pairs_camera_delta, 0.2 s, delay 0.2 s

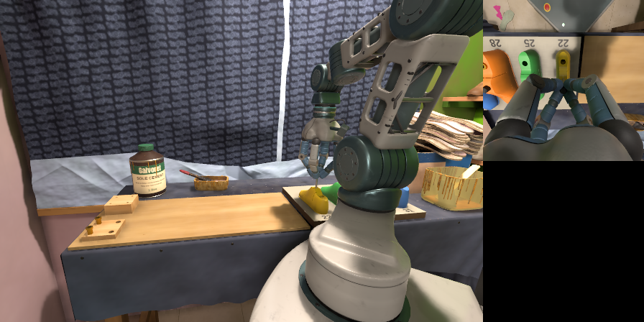R 225 33 653, -2 97 25, -81 -16 56, 7, tips 0 -14 156, 14 0 157, 0 12 157, -12 0 157. Base. Camera 324, 1 -97 -25

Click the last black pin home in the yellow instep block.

position x=+0 y=+11 z=+3 grip=-7 thumb thumb_x=+0 thumb_y=+18 thumb_z=-10 index index_x=-32 index_y=+2 index_z=-22 middle middle_x=+0 middle_y=-31 middle_z=-22 ring ring_x=+31 ring_y=+2 ring_z=-21 | base forward=+0 left=+0 turn_left=+0.0
